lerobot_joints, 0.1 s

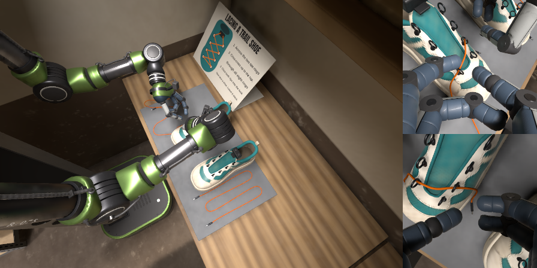R joints -5 7 92 43 -112 59, 496 -93 118, 16 18 -97, 68 -73 -2, 15, tips 0 -16 129, 12 15 131, -12 15 131. L joints -5 -1 94 68 -105 40, 461 0 154, 26 -67 -69, -80 -55 24, 0, tips 0 11 145, 12 -18 146, -12 21 97. Torso joints 743. Base. Camera 356 -367 800, 19 36 -91, 88 -47 0
{"right_j1.pos": -4.8, "right_j2.pos": 7.1, "right_j3.pos": 91.9, "right_j4.pos": 42.9, "right_j5.pos": -111.9, "right_j6.pos": 58.8, "right_grip.pos": 12, "right_thumb_x.pos": 0.0, "right_thumb_y.pos": -16.3, "right_thumb_z.pos": 129.3, "right_index_x.pos": 11.5, "right_index_y.pos": 15.3, "right_index_z.pos": 130.8, "right_middle_x.pos": -11.5, "right_middle_y.pos": 15.3, "right_middle_z.pos": 130.6, "left_j1.pos": -4.8, "left_j2.pos": -0.5, "left_j3.pos": 94.0, "left_j4.pos": 67.9, "left_j5.pos": -105.1, "left_j6.pos": 39.9, "left_grip.pos": 0, "left_thumb_x.pos": 0.0, "left_thumb_y.pos": 11.2, "left_thumb_z.pos": 145.3, "left_index_x.pos": 11.5, "left_index_y.pos": -17.7, "left_index_z.pos": 146.4, "left_middle_x.pos": -11.5, "left_middle_y.pos": 21.4, "left_middle_z.pos": 97.4, "t1.pos": 743.1, "forward.pos": 0.0, "left.pos": 0.0, "turn_left.pos": 0.0}

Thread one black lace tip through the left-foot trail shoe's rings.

{"right_j1.pos": -4.3, "right_j2.pos": 6.9, "right_j3.pos": 91.5, "right_j4.pos": 43.4, "right_j5.pos": -111.8, "right_j6.pos": 56.4, "right_grip.pos": 11, "right_thumb_x.pos": 0.0, "right_thumb_y.pos": -15.9, "right_thumb_z.pos": 129.1, "right_index_x.pos": 11.5, "right_index_y.pos": 15.1, "right_index_z.pos": 130.6, "right_middle_x.pos": -11.5, "right_middle_y.pos": 15.2, "right_middle_z.pos": 130.5, "left_j1.pos": -4.8, "left_j2.pos": -0.4, "left_j3.pos": 93.8, "left_j4.pos": 67.8, "left_j5.pos": -105.1, "left_j6.pos": 39.9, "left_grip.pos": 0, "left_thumb_x.pos": 0.0, "left_thumb_y.pos": 10.9, "left_thumb_z.pos": 144.8, "left_index_x.pos": 11.5, "left_index_y.pos": -18.0, "left_index_z.pos": 146.5, "left_middle_x.pos": -11.5, "left_middle_y.pos": 21.3, "left_middle_z.pos": 97.3, "t1.pos": 743.1, "forward.pos": -0.1, "left.pos": 0.0, "turn_left.pos": 0.0}
